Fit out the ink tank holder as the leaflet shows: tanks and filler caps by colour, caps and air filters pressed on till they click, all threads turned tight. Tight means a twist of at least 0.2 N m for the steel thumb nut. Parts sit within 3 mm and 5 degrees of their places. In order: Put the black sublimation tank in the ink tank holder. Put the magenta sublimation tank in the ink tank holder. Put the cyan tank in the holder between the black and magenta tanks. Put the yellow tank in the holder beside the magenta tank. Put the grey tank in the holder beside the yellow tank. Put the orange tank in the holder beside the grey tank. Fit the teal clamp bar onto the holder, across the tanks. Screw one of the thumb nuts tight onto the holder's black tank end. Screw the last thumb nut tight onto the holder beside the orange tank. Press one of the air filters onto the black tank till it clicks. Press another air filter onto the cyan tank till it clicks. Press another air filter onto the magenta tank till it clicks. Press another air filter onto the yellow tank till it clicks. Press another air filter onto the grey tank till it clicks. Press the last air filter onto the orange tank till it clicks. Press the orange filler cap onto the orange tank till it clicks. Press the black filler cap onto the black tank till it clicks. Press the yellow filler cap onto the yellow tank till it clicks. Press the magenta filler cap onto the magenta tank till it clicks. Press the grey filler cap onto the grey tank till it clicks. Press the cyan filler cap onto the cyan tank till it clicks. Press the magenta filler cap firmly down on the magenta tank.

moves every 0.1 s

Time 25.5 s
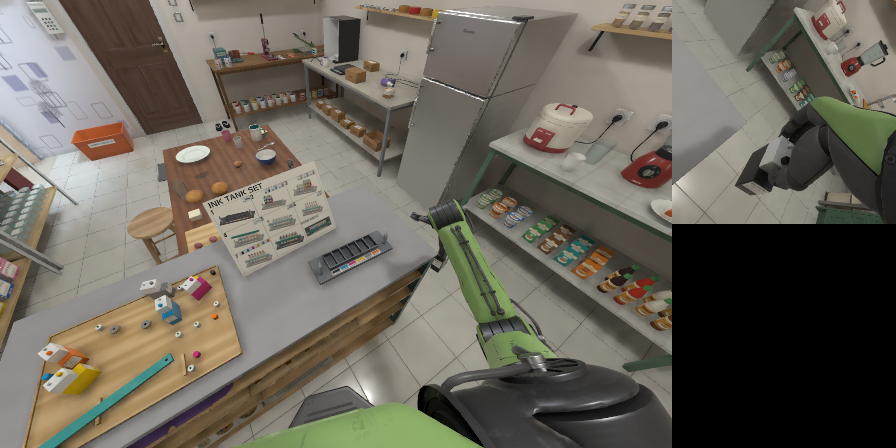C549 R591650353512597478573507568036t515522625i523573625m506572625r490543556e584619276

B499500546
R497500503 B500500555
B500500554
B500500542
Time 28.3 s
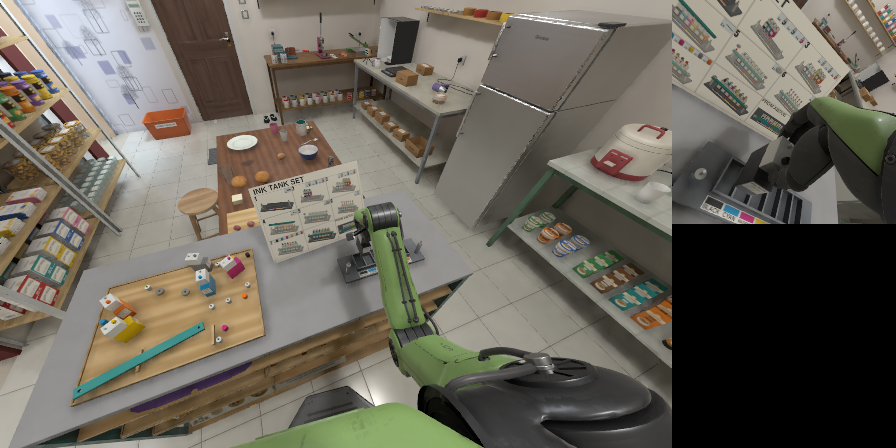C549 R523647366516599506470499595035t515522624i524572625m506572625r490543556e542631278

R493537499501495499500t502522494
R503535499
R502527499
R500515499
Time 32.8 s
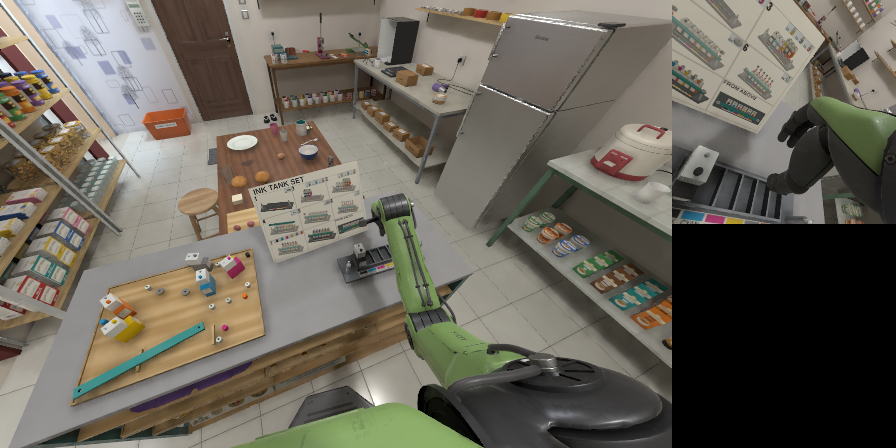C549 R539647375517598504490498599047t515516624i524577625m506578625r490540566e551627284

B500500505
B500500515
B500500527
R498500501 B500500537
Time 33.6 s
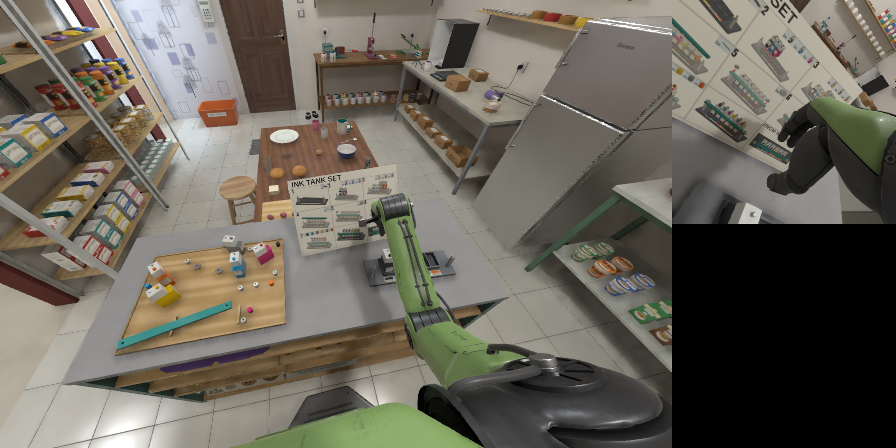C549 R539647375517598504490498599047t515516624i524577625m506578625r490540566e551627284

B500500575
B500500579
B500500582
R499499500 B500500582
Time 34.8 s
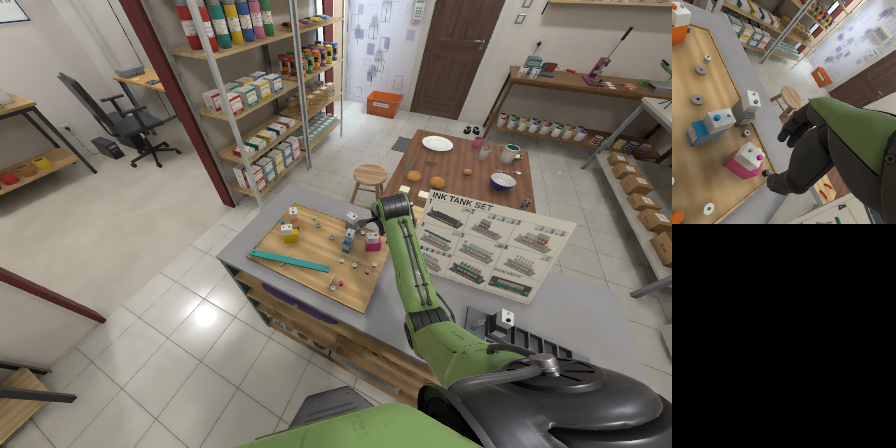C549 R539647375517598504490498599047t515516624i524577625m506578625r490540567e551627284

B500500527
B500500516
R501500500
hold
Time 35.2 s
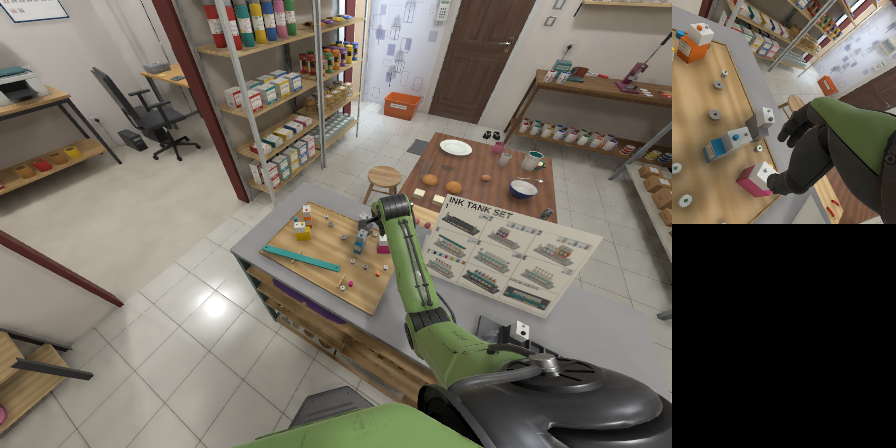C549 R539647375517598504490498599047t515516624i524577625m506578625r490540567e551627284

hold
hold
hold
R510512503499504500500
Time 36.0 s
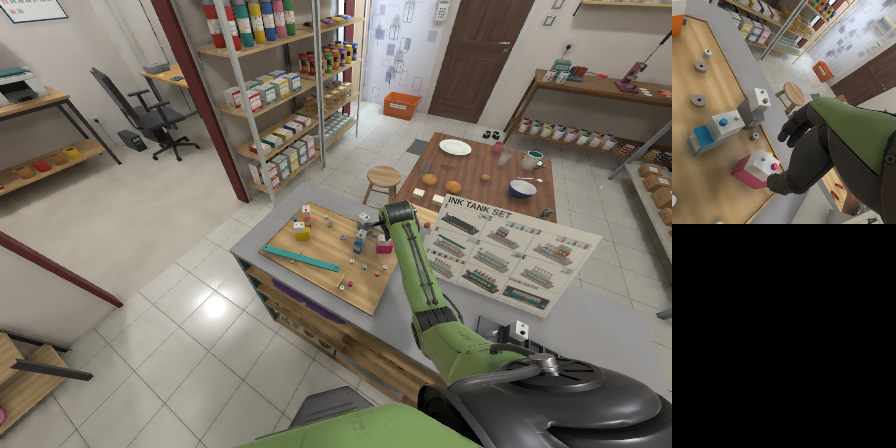C549 R547658378515599500501500600047t515516624i524577625m506578625r490540567e554626284

hold
hold
R500499500500500500500
R500502500
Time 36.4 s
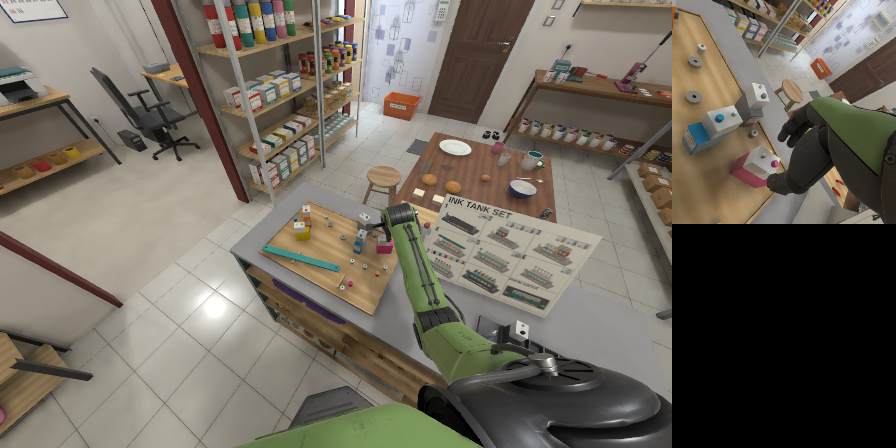C549 R548659378515599500503500600047t515516624i524577625m506578625r490540567e555626284

R499511501500498500500
R498520501500497499500
R498523500
R499520500500499500500
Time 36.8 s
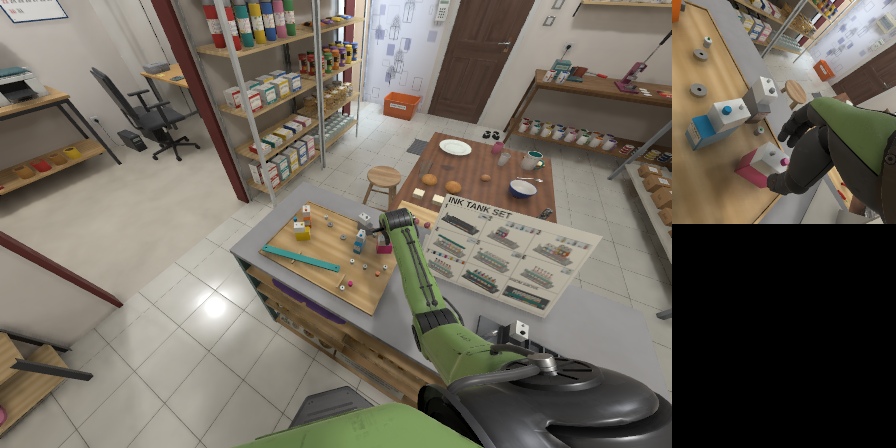C549 R548666379515599500500500600047t515516624i524577625m506578625r490540567e554627283

R499512500
hold
hold
R500500500t500504500i500496500m500496500
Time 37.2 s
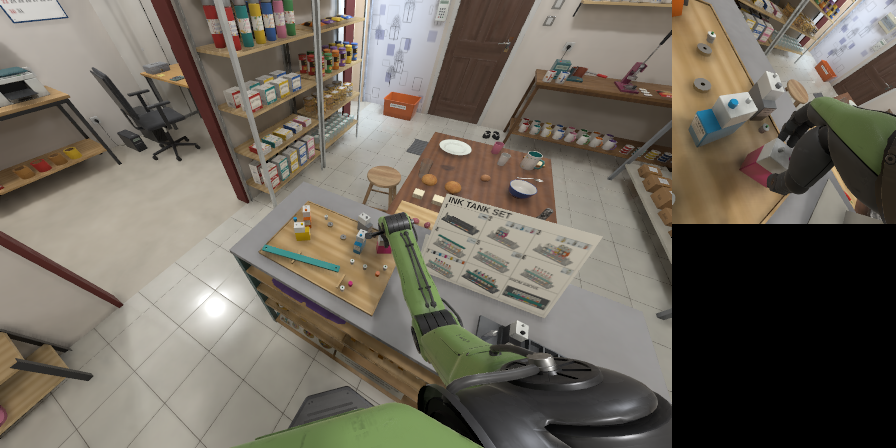C549 R548669379515599500499500600047t515516624i524577625m506578625r490540566e554627282

Rt500512500i500488500m500488500
Ri500488500m500488500
Rt500504500i500496500m500496500
Rt501509498i499497499m500497498r500500498
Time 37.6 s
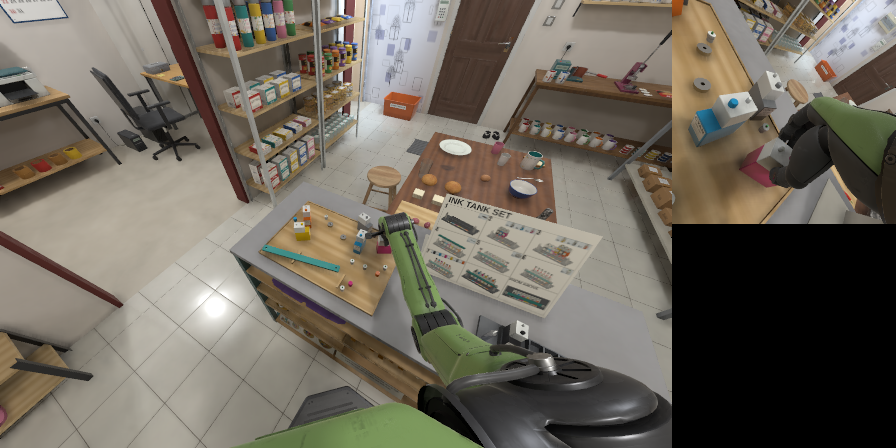C549 R548669379515599500499500600028t515524625i524567626m506567626r490540566e554627282

Rt502525492i498490497m500491496r500500497
Rt504538484i498482494m499483492r500500497
Rt504537483i498480493m499482492r500500497
R500497500t504537483i498478492m499479491r500500497
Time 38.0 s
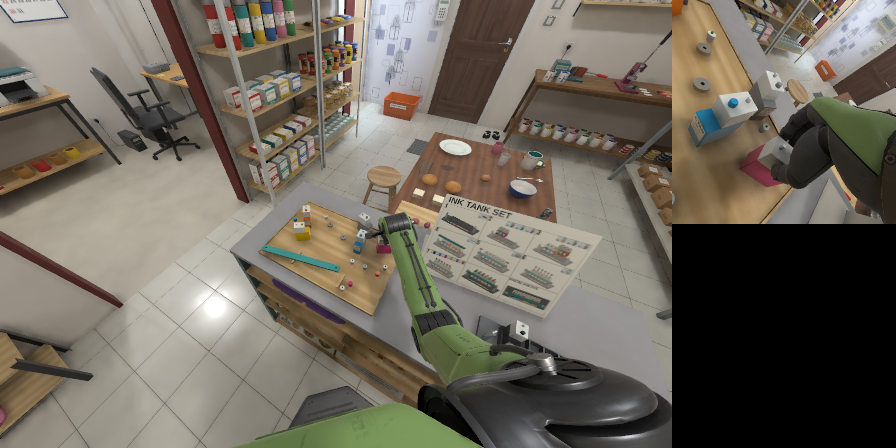C549 R548669379515599500499500600024t515529623i524567625m506567625r490540562e554627282

R499485500r500500497
R499473500t504534485i497479493m499481492r500500497
R500478500t503531487i497482494m499483493r500501497
R500491499t503528489i497485495m499485494r500501497
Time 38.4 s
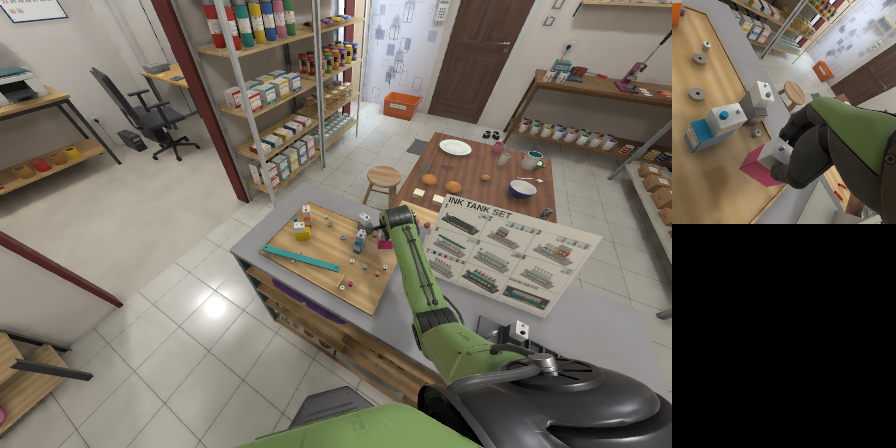C549 R548661379516599500500500600024t515528624i524567625m506567625r490541559e555626283

Rt503525491i498486496m500487495
R500500500500500500500t502523492i499487496m500488496r500501498
R503498499499502500500t502522493i499488497m499489496
R516489492497511502500t502521493m499489496r500501499
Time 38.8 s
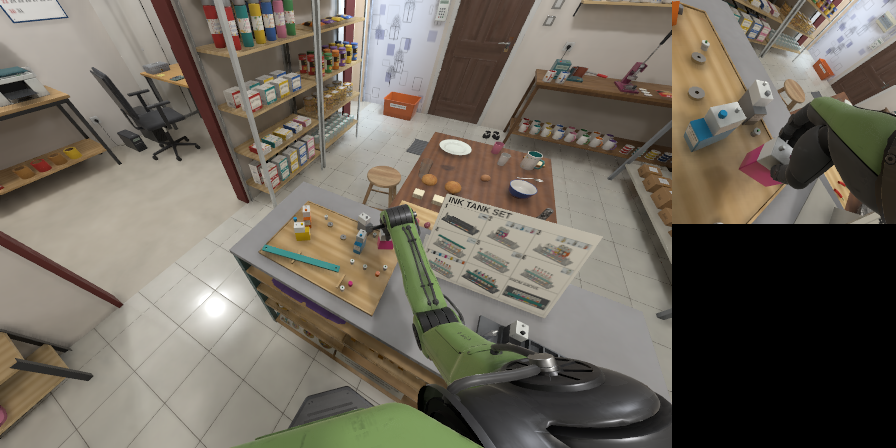C549 R548661378516599499501500600024t515527624i524567625m507567625r490542556e555626283

R532481484494521503500t502520494i498489497r500501499
R545482477492526502500
R551487473491528500500t502521493i499488496
R553493470491529498500
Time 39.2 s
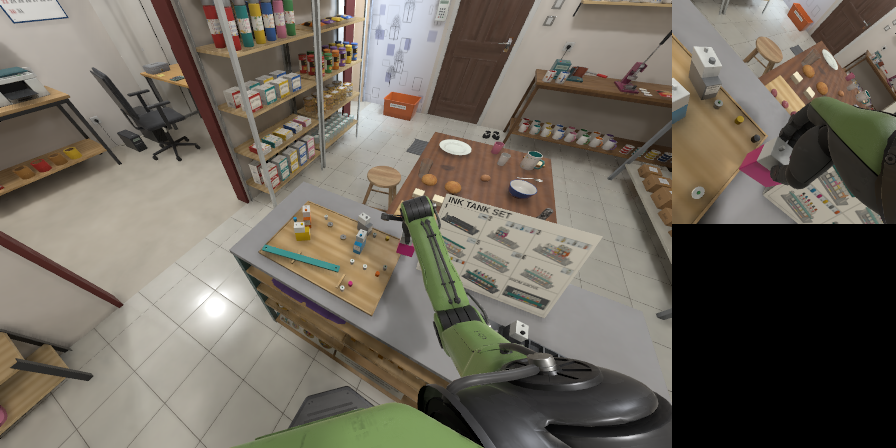C549 R567654368510598483539512591024t515527624i524566625m506567625r490543555e565624284

R553495470492528496500t502524492i499487496m499488495
R554497469493528495500t503526491i498486496m499487495
R554497468494528494500t503527490
R553497467495528493500
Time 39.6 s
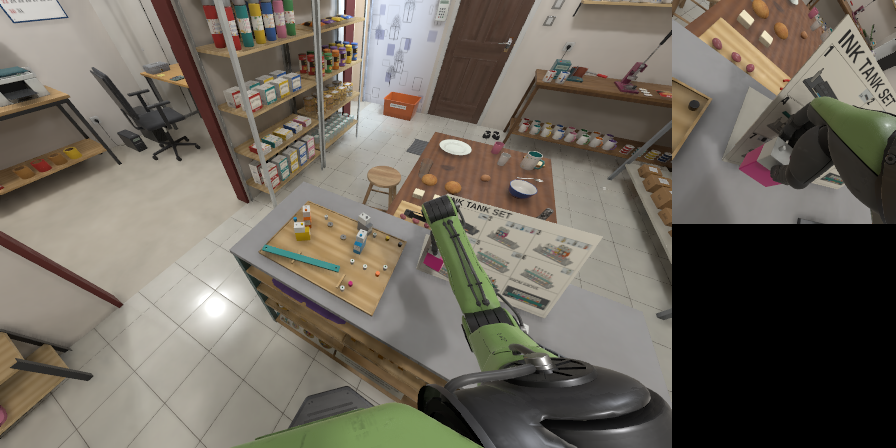C549 R588653355508595471573515567024t515527624i524566625m506567625r490543555e578620281

R551497467496527492500
R545497470497524492500
R535497475497518493500t502526491
R520498485498510495500t502525492i498486496
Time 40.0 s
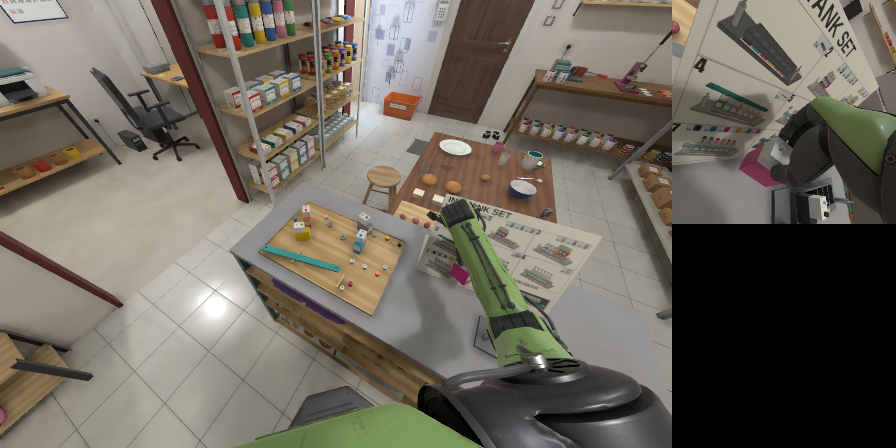C549 R604652344507593465590509542024t515527624i524567625m506567625r490543555e588615277

R507499494499504498500
Rt502523492i498488496m500488495
Rt502522493m500489496
R500499499i499489497m500490496
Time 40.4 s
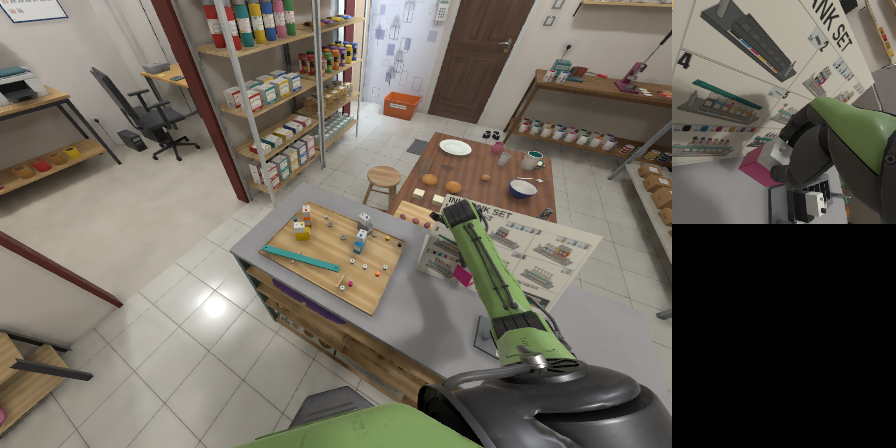C549 R606652342507593464592508539024t515527624i523566625m506566625r490543555e589615277

hold
B500500504
B500500515
B500500531
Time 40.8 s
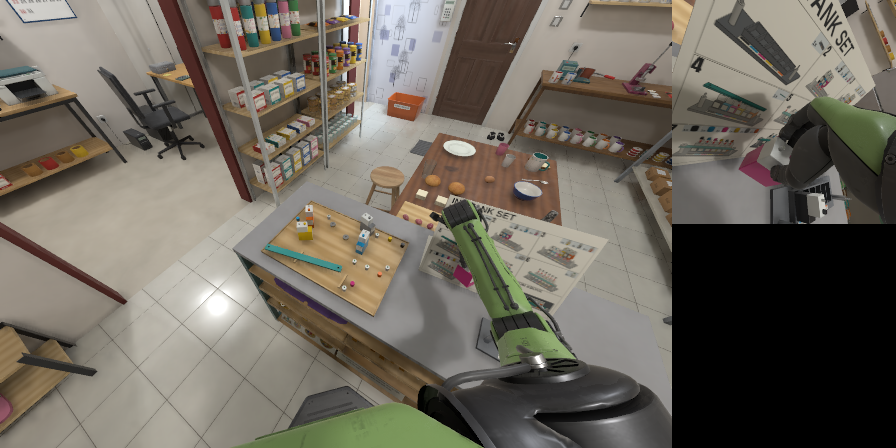C549 R606652342508593464592507539024t515527624i524566625m507567625r490543555e589615276

R498499501 B500500546
B500500559
R498499501 B500500568
B500500572
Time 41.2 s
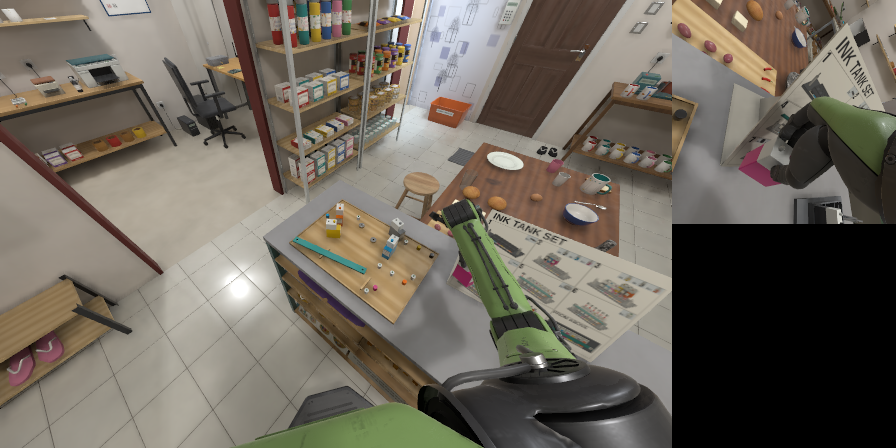C549 R606652343507593464592508539024t515527624i524566625m507567625r490543555e590615274

R499499500 B500500573
B500500569
B500500563
B500500552
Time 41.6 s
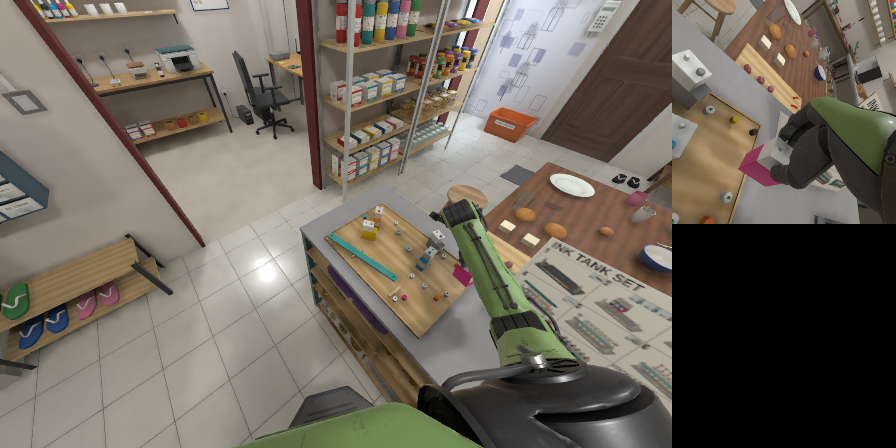C549 R606652342507593464592508539024t515527624i524566625m507567625r490543555e589615277

B500500539
R501500499 B500500523
hold
R501500499
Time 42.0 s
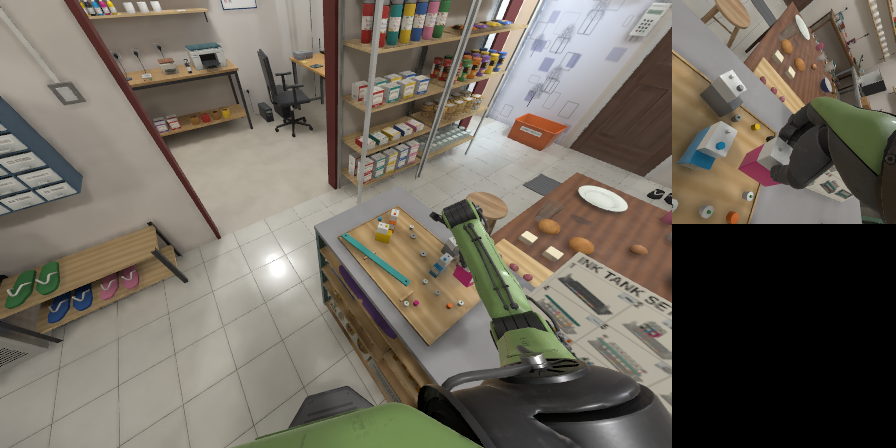C549 R606652342508593464592507539024t515527624i524566625m507567625r490543555e589615277

hold
hold
hold
R507505501504508499500
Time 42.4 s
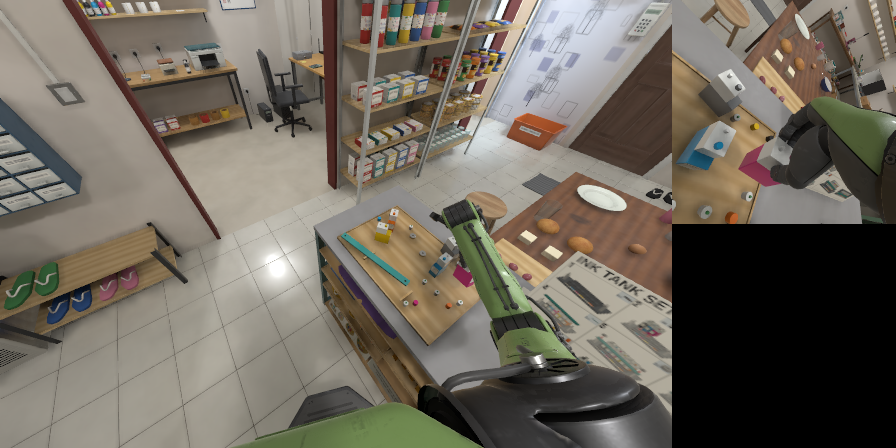C549 R606652342507593465592507538024t515527624i524566625m507567625r490543555e589615277

R515510501508516498500
R520514501511521497500
R520516501512523497500
R515515500511522497500
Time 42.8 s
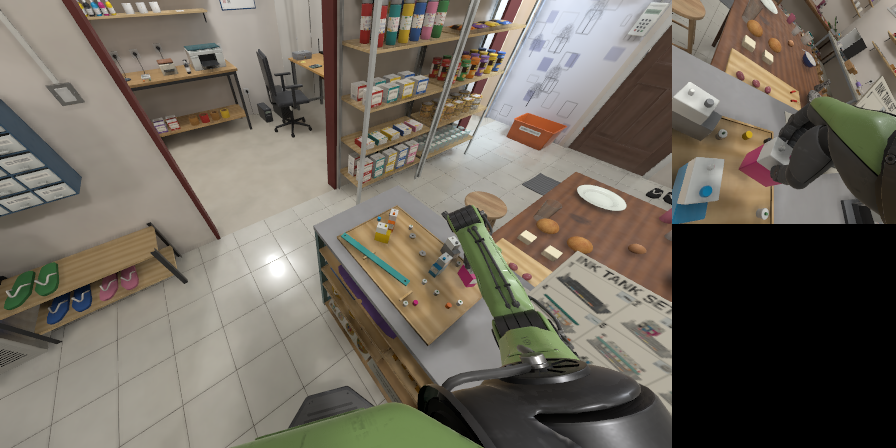C549 R614659343502598478600500508024t515527624i524566625m507567625r490543555e589614277

R510511500509517498500
R504506500505509499500
hold
Rt503523492i498488496m499489496
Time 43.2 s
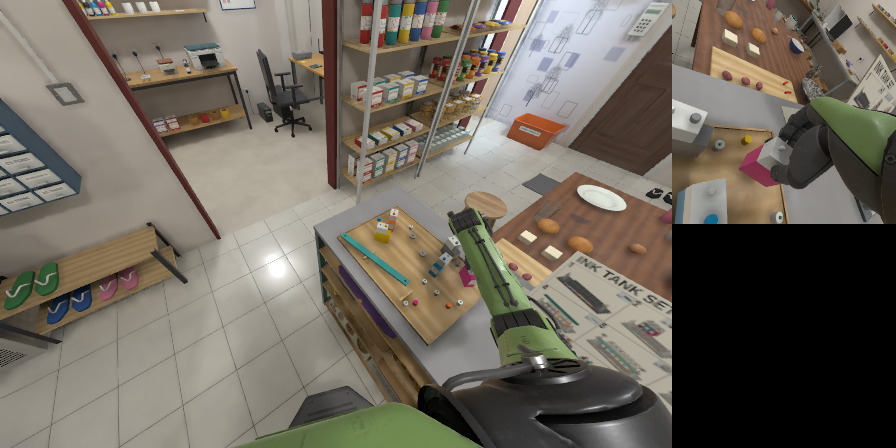C549 R616662344501599484600499496024t515527624i524566625m507567625r490543555e589614278

R500499499
R500501499
R500508499500496500500
R500515499500491500500t503525491i498487496m499488495
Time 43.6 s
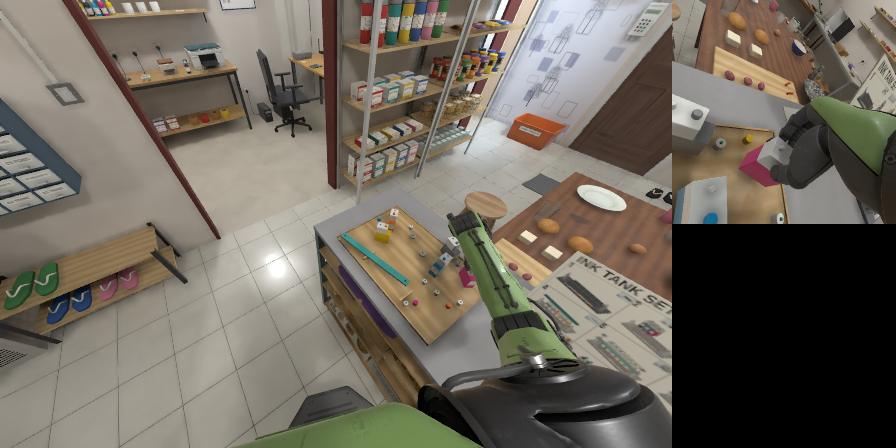C549 R616664343501599484600499500024t515527624i524566625m506567625r490543555e589614277

R500517498500490500500
R499514498500491500500t502519494i499490497m500491497
R499508499t501507498i500496499m500497499
R499503500500498500500t500499500i500501500m500501500
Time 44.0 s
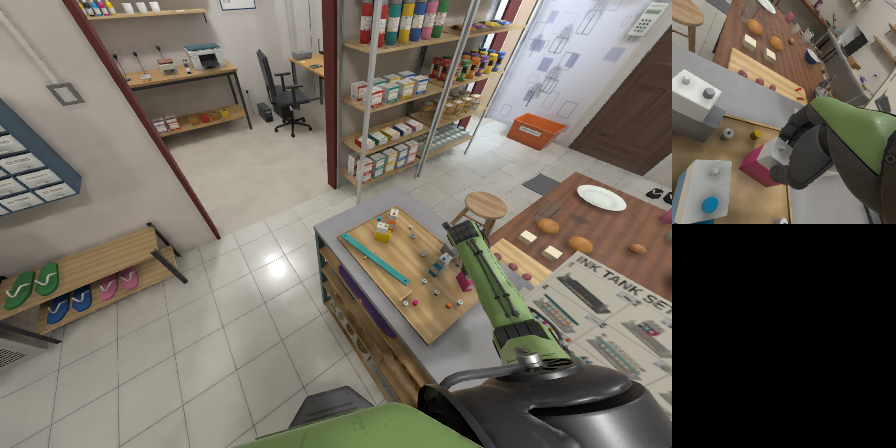C549 R616669343503599484599499510025t516526624i524567625m506567625r490543555e589616273

Rt500498500i500502500m500502500
Rt500497500i500503500m500503500
Rt500496500i500504500m500504500
R500500500t500495500i500505500m500505500r500498504
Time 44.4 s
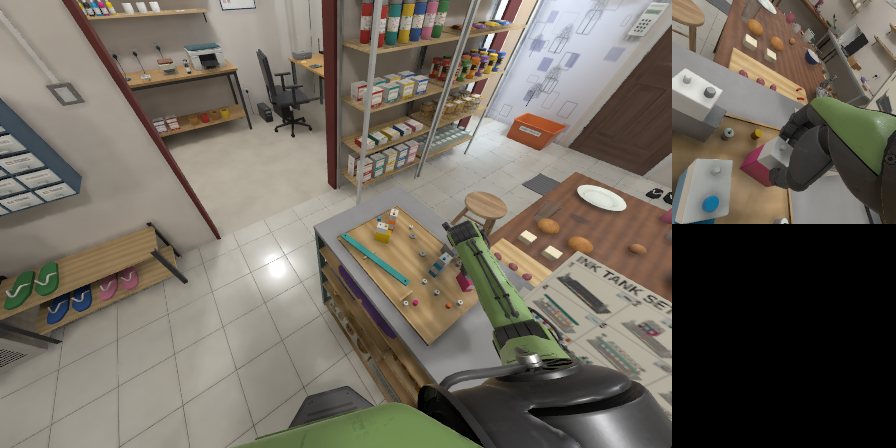C549 R616669343503599484599499511034t515522624i524571625m506571625r490543556e589616273

Rr500499505
Rr500500506
Rr500499506
R500498500
